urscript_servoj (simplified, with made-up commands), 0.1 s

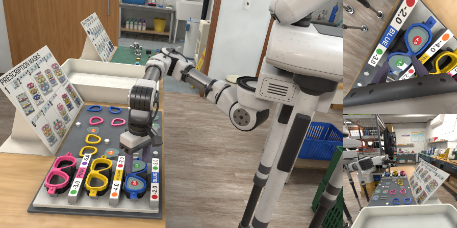R joints 22 103 -83 125 -76 88 -57, 525 259 73, 0 0 -100, 33 94 0, 60. Torso joints 593. Base. Camera 252 901 619, 25 -85 -46, -94 -33 11
servoj([0.3871, 1.7910, -1.4448, 2.1893, -1.3209, 1.5414, -0.9906])
rq_move(117)
set_torso([0.593])
set_base([0.000, 0.000, 0.0000])

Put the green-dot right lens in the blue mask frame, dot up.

servoj([0.3868, 1.7894, -1.4485, 2.1900, -1.3240, 1.5395, -0.9899])
rq_move(82)
set_base([0.000, 0.000, -0.0001])
